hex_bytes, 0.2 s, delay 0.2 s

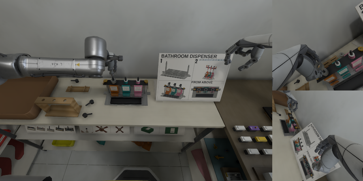R 423 326 410, 0 100 -1, -55 0 83, 36, tips 14 24 134, 26 77 136, 7 77 135, -11 43 71. L -129 447 501, 1 100 0, -1 0 -100, 25, tips 15 -30 134, 26 -72 135, 7 -70 135, -11 -46 61. Base. Head 1 51. Camera 654, 0 78 63, 100 0 0

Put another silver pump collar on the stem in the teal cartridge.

7FC7FF802800800800A5B8008008008008008008008008008008008008D18098E6800810741E7B800800800800800800800800800800800800800800800800800
